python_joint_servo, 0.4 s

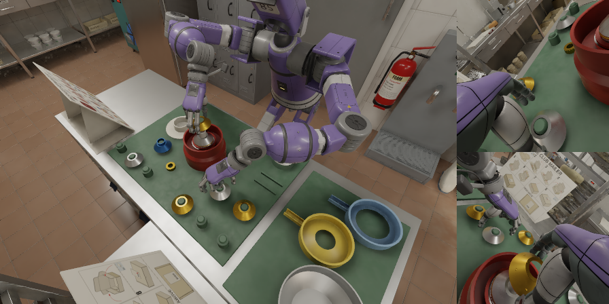R joints 142 37 -96 109 80 -67 52, 533 -39 1056, 1 0 -100, 91 41 1, 72, tips 15 5 124, 24 92 125, 6 92 125, -10 40 63. L joints 113 42 -82 88 77 -56 11, 628 127 928, 1 0 -100, -82 58 -1, 86, tips 15 4 124, 24 -97 125, 6 -97 126, -10 -40 66. Torso joints 377. Base. Camera 892 434 1585, -46 -44 -77, -66 75 -4
right.servo_j([2.478, 0.653, -1.676, 1.906, 1.390, -1.162, 0.916])
right.gripper.move(0.072)
right.move_thumb(0.015, 0.005, 0.124)
right.move_index(0.024, 0.092, 0.125)
right.move_middle(0.006, 0.092, 0.125)
right.move_ring(-0.010, 0.040, 0.063)
left.servo_j([1.967, 0.741, -1.429, 1.528, 1.350, -0.971, 0.195])
left.gripper.move(0.086)
left.move_thumb(0.015, 0.004, 0.124)
left.move_index(0.024, -0.097, 0.125)
left.move_middle(0.006, -0.097, 0.126)
left.move_ring(-0.010, -0.040, 0.066)
torso.move(0.377)
base.move(0.000, 0.000, 0.000)

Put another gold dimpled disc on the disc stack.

right.servo_j([2.455, 0.664, -1.684, 1.926, 1.360, -1.143, 0.934])
right.gripper.move(0.058)
right.move_thumb(0.015, 0.008, 0.124)
right.move_index(0.024, 0.091, 0.126)
right.move_middle(0.006, 0.089, 0.125)
left.servo_j([1.953, 0.740, -1.433, 1.525, 1.339, -0.957, 0.195])
left.move_thumb(0.015, 0.003, 0.124)
left.move_middle(0.006, -0.098, 0.126)
